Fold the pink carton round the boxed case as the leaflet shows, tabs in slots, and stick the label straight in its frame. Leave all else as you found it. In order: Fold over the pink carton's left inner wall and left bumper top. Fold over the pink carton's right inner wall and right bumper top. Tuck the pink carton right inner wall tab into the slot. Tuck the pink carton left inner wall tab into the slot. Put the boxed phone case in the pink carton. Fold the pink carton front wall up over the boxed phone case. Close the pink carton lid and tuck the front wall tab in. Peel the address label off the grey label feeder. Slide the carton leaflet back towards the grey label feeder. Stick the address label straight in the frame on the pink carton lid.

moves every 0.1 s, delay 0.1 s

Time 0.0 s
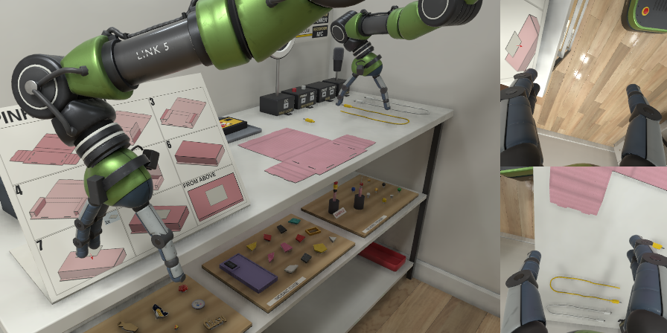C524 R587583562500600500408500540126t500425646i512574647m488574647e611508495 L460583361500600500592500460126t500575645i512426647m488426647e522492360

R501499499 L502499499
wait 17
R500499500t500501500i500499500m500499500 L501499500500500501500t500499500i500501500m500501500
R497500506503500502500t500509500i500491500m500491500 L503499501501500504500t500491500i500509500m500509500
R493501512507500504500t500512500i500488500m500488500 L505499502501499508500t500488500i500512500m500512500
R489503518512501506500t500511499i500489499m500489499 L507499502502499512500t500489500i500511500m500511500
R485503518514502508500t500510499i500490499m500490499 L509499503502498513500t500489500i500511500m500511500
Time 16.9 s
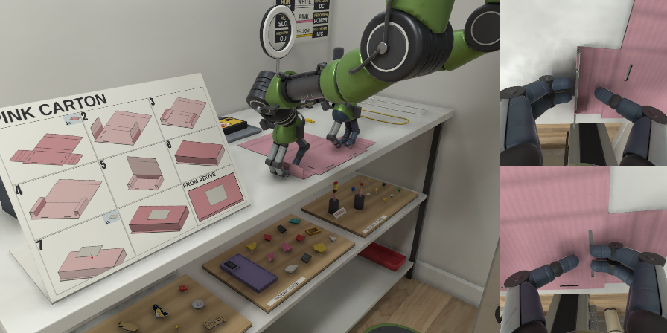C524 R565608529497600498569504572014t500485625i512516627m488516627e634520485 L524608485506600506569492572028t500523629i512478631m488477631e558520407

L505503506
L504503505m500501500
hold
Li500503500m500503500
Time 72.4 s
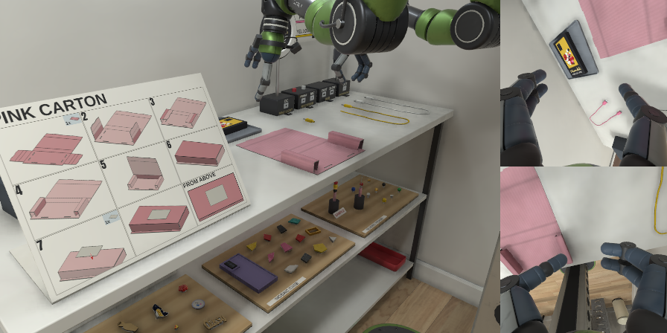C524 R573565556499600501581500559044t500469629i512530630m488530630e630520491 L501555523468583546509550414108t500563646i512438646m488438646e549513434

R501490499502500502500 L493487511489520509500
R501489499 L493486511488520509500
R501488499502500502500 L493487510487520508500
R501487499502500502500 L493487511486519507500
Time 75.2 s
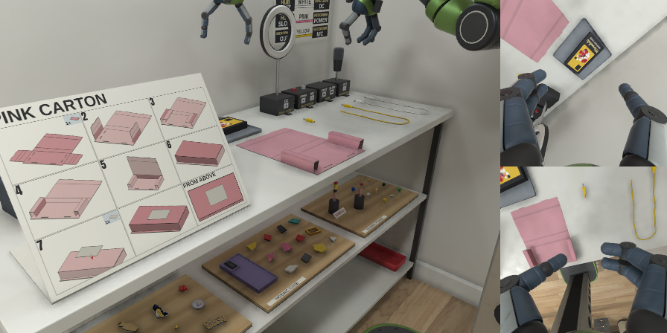C524 R575537558484597516580504560044t500469629i512530630m488530630e632520489 L480531553490599511401489512108t500563646i512438646m488438646e535488466

R500490499 L489490511497524500500
R500492499501500501500 L489491511497524500500
R500493499501500501500 L489490511497524500500
R501494499501500501500 L489491511496524500500
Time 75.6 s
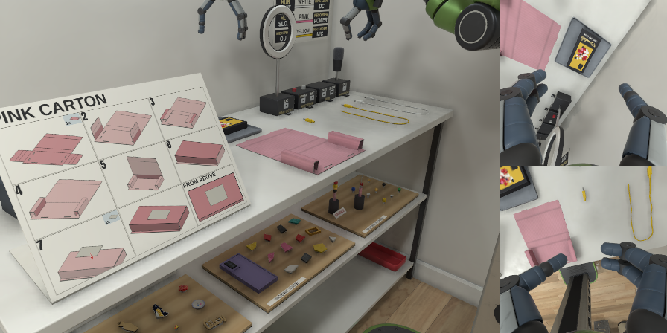C524 R575534558483597517580504560044t500469629i512530630m488530630e632520489 L477528557493599508408491538108t500563646i512438646m488438646e532484467

R501494499501500501500 L490491510496524500500
L491492509497521501500
R500496498 L493493506498516501500
L495495503499510500500
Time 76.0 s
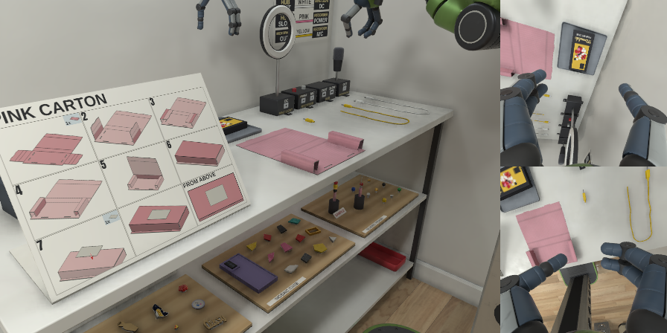C524 R575533558482597518580504560044t500469629i512530630m488530630e632520489 L473526561495600505421493561108t500563646i512438646m488438646e528480470

R500498498
hold
hold
hold
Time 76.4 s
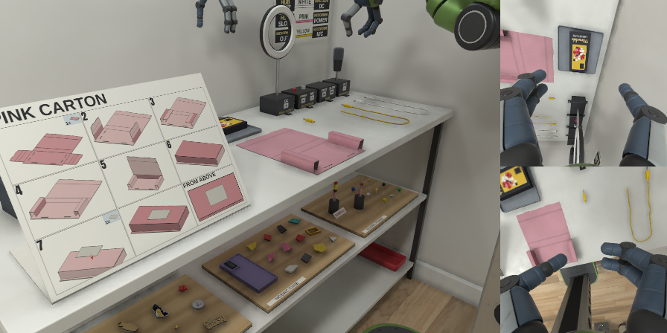C524 R575532558482597518580504560044t500469629i512530630m488530630e632520489 L472525561495600504425493566108t500563646i512438646m488438646e527478470

hold
R500502498 L501502498
R500506498e500507500 L501506498e500506501
R500512498e500513501 L501512498e499512501
R500519499e499521501 L500518498e499519501
R500524499e500525501 L500524499e499523501
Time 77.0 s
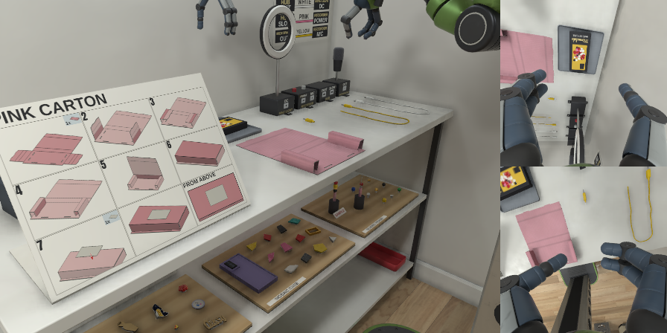C524 R575535558482597518580504560044t500469629i512530630m488530630e632523489 L472528561495600505425493566108t500563646i512438646m488438646e527482470

R500530499e500527499 L500530499e499526501
R500533499e501528498 L500533499e499527500
R501531498e501528498 L500531498e500527500
R501529498e500528499 L500528498e499527500
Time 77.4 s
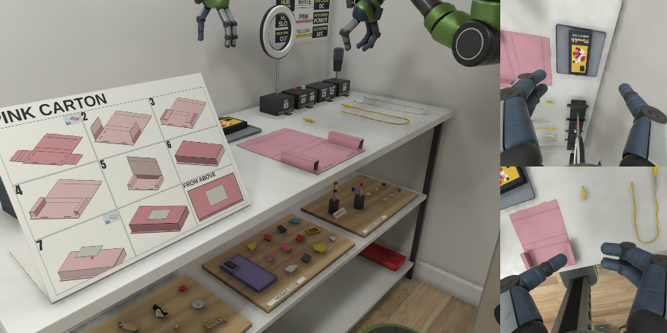C524 R575545558482597518580504560044t500469629i512530630m488530630e632532488 L472538562495600505425493566108t500563646i512438646m488438646e527491470

R501527498e500528500 L500527498e499527500
R500527498e500528501 L500527498e499527501
R500528499e500528501 L501528498e499527501
R500527499e499528501 L501526498e499527501
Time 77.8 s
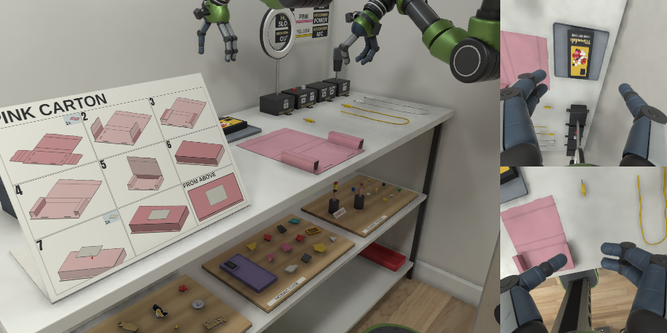C524 R575553558481597518580504560044t500469629i512530630m488530630e632539488 L472546561495600505425493566108t500563646i512438646m488438646e527498470

R500527499e500528501 L501527498e499527501
R500526499e499528501 L500526499e499526501
R500527498e500528501 L500527498e499526501
R500527498e500528500 L500527499e499526501
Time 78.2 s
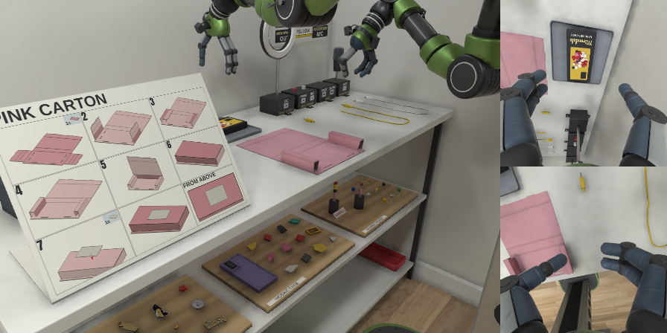C524 R575562558482597518580504560044t500469629i512530630m488530630e632548488 L472555561495600505425493566108t500563646i512438646m488438646e527507470

R500528498e500528500 L500527498e499527501
R500527499e500528501 L500527498e499527501
R500527499e500528501 L500526498e499527501
R500527499e500528501 L500527498e499527501
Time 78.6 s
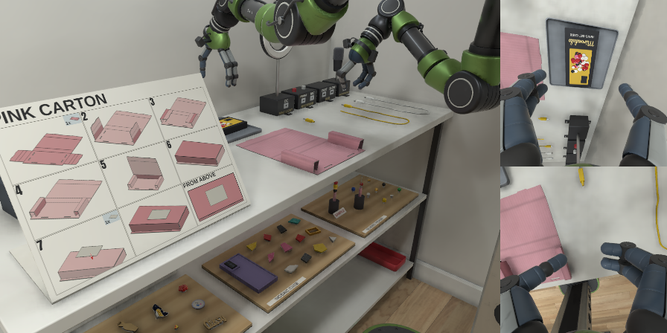C524 R575573558482597518580504560044t500469629i512530630m488530630e632560488 L472565561495600505425493566108t500563646i512438646m488438646e527518470

R500527499e500528501 L500527499e499527501
R500527499e500528501 L500528499e499527501
R500527499e500528501 L501527499e500527501
R500526499e500528501 L501526498e500527501
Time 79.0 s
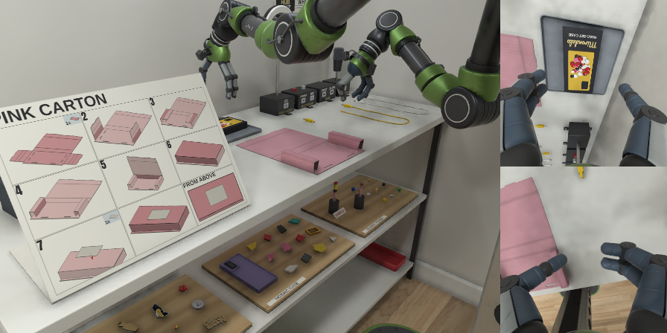C524 R575582558482597518580504560044t500469629i512530630m488530630e632569488 L472574561495600505425493566108t500563646i512438646m488438646e527528470

R500524499e499528502 L501524498e500527501
R500520498e498527503 L500520498e499525501
R500514498e499521503 L500514499e499519501
hold
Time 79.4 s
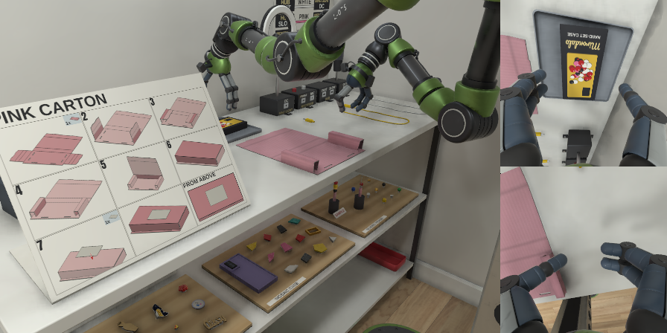C524 R575590558482597518580504560044t500469629i512530630m488530630e632578489 L472582561495600505425493566108t500563646i512438646m488438646e527536470

hold
hold
R501500499
hold
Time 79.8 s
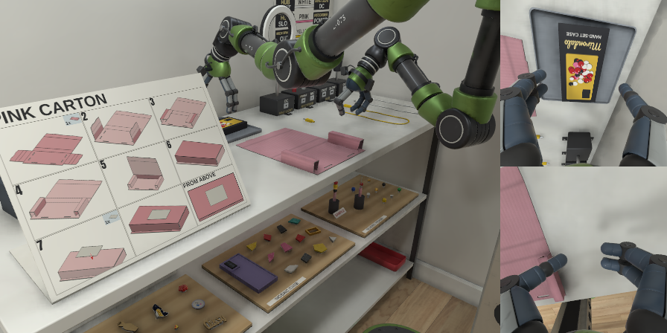C524 R575591558482597518580504560044t500469629i512530630m488530630e632579489 L472583561495600505425493566108t500563646i512438646m488438646e527537470

hold
hold
L500509498
L501519499
L501533499499500499500
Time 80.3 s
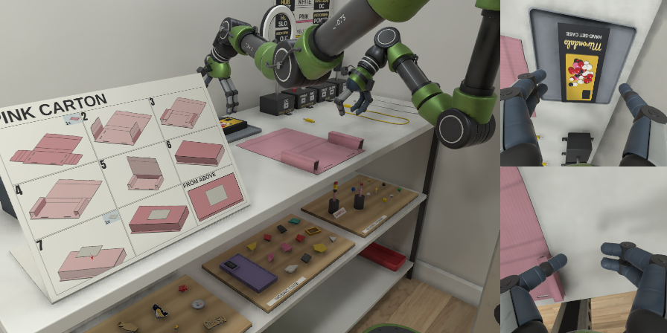C524 R575591558482597518580504560044t500469629i512530630m488530630e632579489 L472586561495600504425493566108t500563646i512438646m488438646e527537470

L501541500
L501539500499500499500
L501532499
L501521499
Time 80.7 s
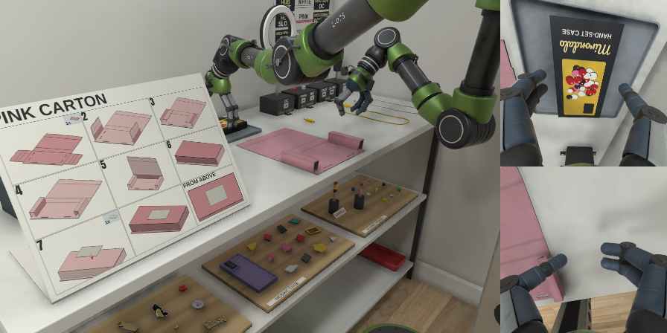C524 R575591558482597518580504560044t500469629i512530630m488530630e632579489 L472598562497600503425495566108t500563646i512438646m488438647e527535472

L501514498
L501508498
hold
hold
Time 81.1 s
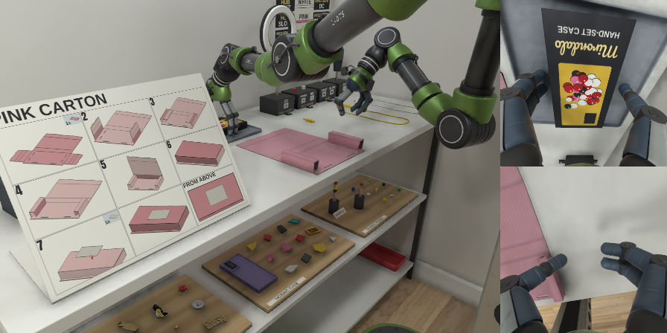C524 R575591558482597518580504560044t500469629i512530630m488530630e632579489 L473602562496600503425495566108t500563646i512438646m488438647e527534472

hold
Lt500496500i500505500m500505500
Lt500489500i500513500m500512500
Lt500489500i500513500m500513500
Lt500490499i500506500m500511500
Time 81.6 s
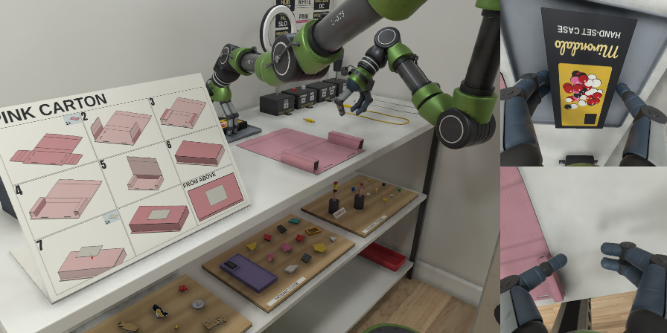C524 R575591558482597518580504560044t500469629i512530630m488530630e632579489 L473602562497600503425495566090t500554646i512448646m488446646e527534472

Lt500500499i500500501m500506500
Lt500496501i500506501
Lt500485500i500514500m500511500
Lt500474499i500522499m500517500
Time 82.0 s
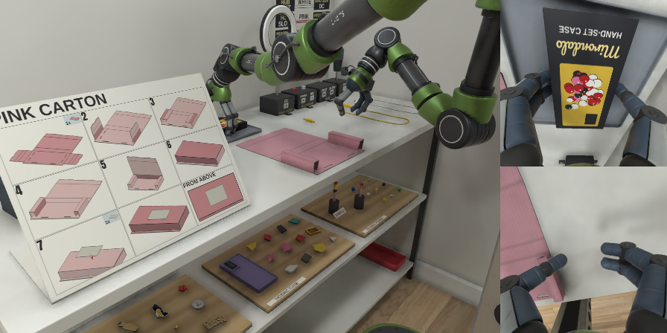C524 R575591558482597518580504560044t500469629i512530630m488530630e632579489 L473602562497600503425496566086t500552646i512449647m488449646e526534472

Lt500475498m500519500
Li500522499m500520500
Lt500480499i500520499m500518500
Lt500482499i500517499m500516500
Lt500484500m500515500
Lt500485500m500514500
Lt500486500i500516500m500513500
R500498499 L500498499i500515500
R500495499e500495500 L500495499e499493501
R500489499e500490500 L500489499t500484500e499487501
